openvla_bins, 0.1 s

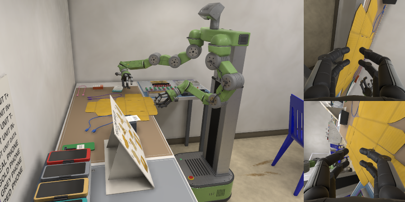R -190 -128 1870, 25 71 -66, -42 69 59, 26, tips 18 -21 147, 18 21 147, -18 21 147, -18 -22 147. L 43 15 1723, -86 50 -5, -37 -70 -61, 22, tips 18 19 147, 18 -19 146, -18 -19 147, -18 19 146. Base. Camera 1464, 3 -93 -35

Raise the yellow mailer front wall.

128 128 128 128 128 128 51 128 128 128 128 128 128 128 128 128 128 128 128 135 130 137 118 135 135 45 128 128 128 128 128 128 128 128 128 128 128 128 128 128 128
